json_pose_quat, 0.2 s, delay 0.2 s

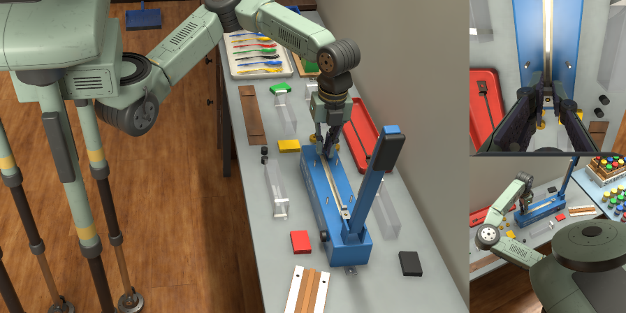R 685 -74 105, 0 0 -100, -100 1 0, 11. Base. Camera 354 -1019 921, 9 75 -66, 99 -11 1
{"arm": {"position": [0.685, -0.074, 0.105], "rotation": [0.000, -0.704, 0.710, 0.000], "gripper": 0.011}, "base": [0.000, 0.000, 0.000]}

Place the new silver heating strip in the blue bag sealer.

{"arm": {"position": [0.684, -0.074, 0.101], "gripper": 0.000}}
